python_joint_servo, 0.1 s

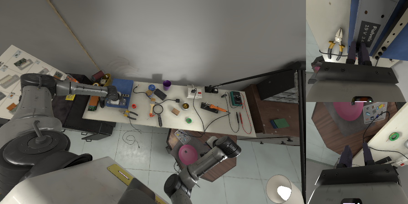R joints 3 -9 14 115 -11 -115 2, 384 -277 169, 0 0 -100, 34 94 0, 30. L joints 37 70 -86 101 58 -50 -22, 329 436 79, 0 0 -100, 90 44 0, 11. Torso joints 493. Base. Head 32 68. Camera 208 30 867, 32 20 -93, 53 -85 0
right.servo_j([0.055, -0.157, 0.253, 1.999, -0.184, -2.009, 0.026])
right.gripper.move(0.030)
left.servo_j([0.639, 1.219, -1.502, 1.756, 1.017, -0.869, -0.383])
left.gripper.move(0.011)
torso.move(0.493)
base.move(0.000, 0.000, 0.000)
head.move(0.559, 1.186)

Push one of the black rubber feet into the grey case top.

left.servo_j([0.643, 1.228, -1.498, 1.769, 1.020, -0.878, -0.383])
left.gripper.move(0.000)
head.move(0.556, 1.185)
